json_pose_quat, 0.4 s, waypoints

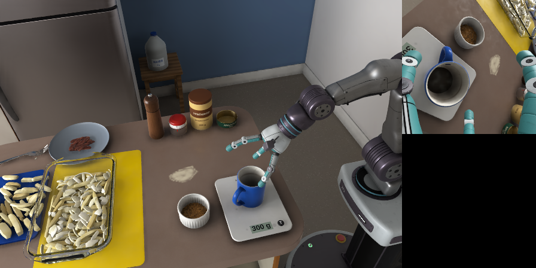R 475 -8 168, 69 -2 -73, 17 -97 18, 119, tips 0 -69 123, 59 34 123, -60 34 123. Camera 699 601 856, -12 -73 -67, -98 21 -5
{"arm": {"position": [0.475, -0.008, 0.168], "rotation": [0.053, 0.922, 0.111, 0.367], "gripper": 0.119, "thumb": [0.000, -0.069, 0.123], "index": [0.059, 0.034, 0.123], "middle": [-0.060, 0.034, 0.123]}}

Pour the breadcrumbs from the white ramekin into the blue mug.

{"arm": {"position": [0.516, -0.007, 0.188], "rotation": [-0.034, 0.918, -0.095, 0.383], "thumb": [0.000, -0.068, 0.123], "middle": [-0.059, 0.034, 0.123]}}
